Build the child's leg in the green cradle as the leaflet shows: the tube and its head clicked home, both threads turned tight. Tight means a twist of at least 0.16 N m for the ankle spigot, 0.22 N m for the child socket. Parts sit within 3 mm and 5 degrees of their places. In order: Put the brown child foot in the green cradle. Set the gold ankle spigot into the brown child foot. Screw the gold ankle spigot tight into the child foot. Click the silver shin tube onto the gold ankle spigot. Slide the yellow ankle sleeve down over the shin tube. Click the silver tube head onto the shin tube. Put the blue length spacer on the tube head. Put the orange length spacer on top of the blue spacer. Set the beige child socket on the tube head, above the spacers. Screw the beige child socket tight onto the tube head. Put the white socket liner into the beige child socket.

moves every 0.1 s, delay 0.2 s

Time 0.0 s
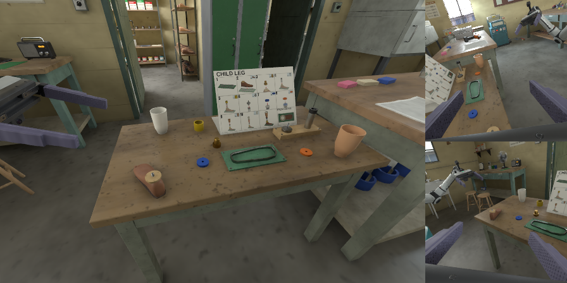C536 R582546289415529545553530580128e624583212 L438545330595530511509508401128e371566260 E504535

hold
R500498500 L500498500
R500493500e500493500 L500493500e500493500
R500486500e499485500 L500486500e500485499
R500480500e500480500 L500480500e500479500
R500476500e502477501 L500476500e500478502
R500476500e502477501 L500476500e500479502
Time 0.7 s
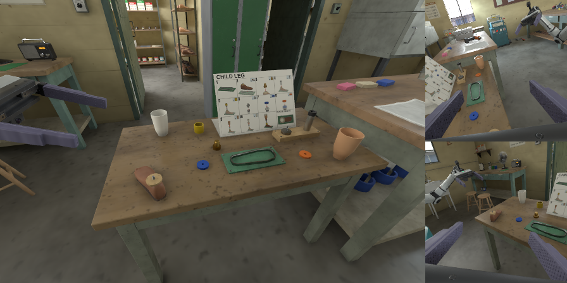C536 R582545289415529545553530580128e624583213 L438545330595530511509508401128e371566260 E504535

R500479500e501479500 L500479500e500480501
R500480500e500481500 L500481500e500481500
R500481500e500481501 L500481500e500481500
R500481500e500481500 L500481500e500481500
R500482500e500481500 L500482500e500481500
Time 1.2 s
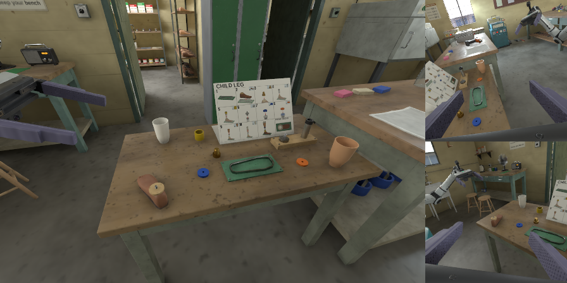C536 R582544289415529545553530580128e625583213 L438543330595530511509508401128e371566261 E504535

R500482500e499482500 L500482500e500482499
R500481500e499481500 L500481500e500481500
R500480500e500480500 L500480500e500480500
R500482500e500481500 L500482500e500481499
R500486500e498484499 L500486500e500483498
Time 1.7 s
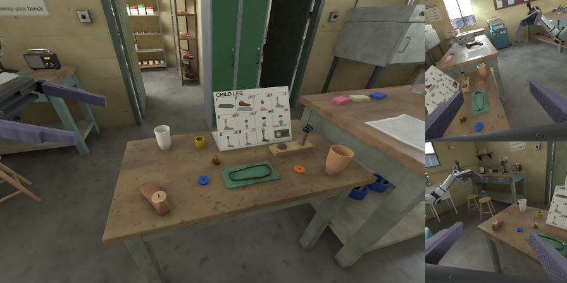C536 R582544289415529545553530580128e624583213 L438543330595530511509508401128e371566261 E504535

R500493500e497491498 L500492500e500489498
L500498500
hold
hold
hold
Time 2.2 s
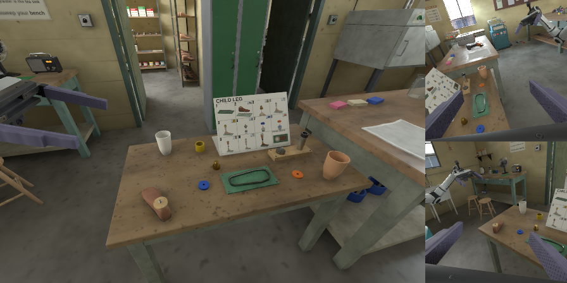C536 R582546289415529545553530580128e624584212 L438545330595530511509508401128e371566260 E504535

hold
B501500498
B505500492
B509500483
B514500475
R501500500 L501500501 B518499467
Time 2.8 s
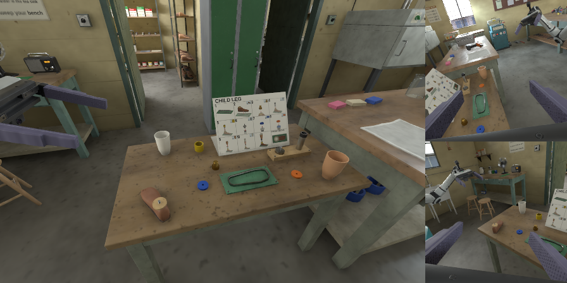C536 R582546289415529545553530580128e624583212 L438545330595530511509508401128e372566262 E504535

L501500501 B522499459
B526499452
B529499446
B532498441
L501500500 B535498435
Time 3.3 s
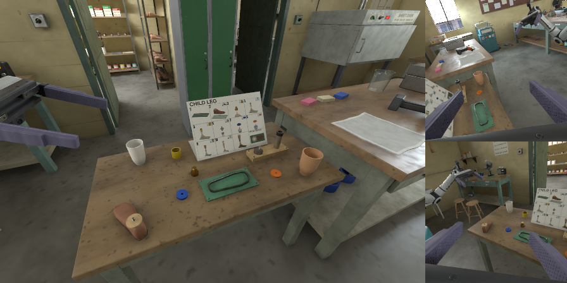C536 R582546289415529545553530580128e624583211 L438545331595530511509508401128e373566265 E504535

R501500500 B538498430
L501500501 B540497427
B541497424
B542497422
B543497420
